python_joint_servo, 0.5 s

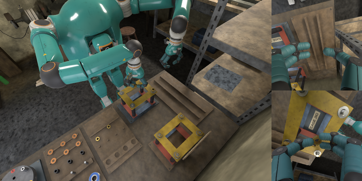R joints 95 33 -70 95 89 -92 -127, 433 2 154, 0 0 -100, -89 -46 0, 11, tips 0 -15 129, 12 13 131, -12 14 130. L joints 88 71 -69 107 -84 88 130, 454 241 176, 1 0 -100, 26 97 0, 27, tips 0 23 129, 12 -22 130, -12 -22 130. Torso joints 475. Base. Camera 794 -251 705, -49 34 -80, 62 79 -5
right.servo_j([1.655, 0.584, -1.224, 1.657, 1.560, -1.609, -2.211])
right.gripper.move(0.011)
right.move_thumb(0.000, -0.015, 0.129)
right.move_index(0.012, 0.013, 0.131)
right.move_middle(-0.012, 0.014, 0.130)
left.servo_j([1.529, 1.241, -1.203, 1.865, -1.470, 1.541, 2.273])
left.gripper.move(0.027)
left.move_thumb(0.000, 0.023, 0.129)
left.move_index(0.012, -0.022, 0.130)
left.move_middle(-0.012, -0.022, 0.130)
torso.move(0.475)
base.move(0.000, 0.000, 0.000)

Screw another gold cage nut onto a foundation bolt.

right.servo_j([1.715, 0.397, -1.246, 1.645, 1.557, -1.595, -2.486])
right.gripper.move(0.000)
right.move_thumb(0.000, -0.011, 0.127)
right.move_index(0.012, 0.008, 0.129)
right.move_middle(-0.012, 0.009, 0.128)
left.servo_j([1.530, 1.241, -1.202, 1.866, -1.470, 1.542, 2.274])
left.move_thumb(0.000, 0.023, 0.130)
left.move_middle(-0.012, -0.022, 0.131)
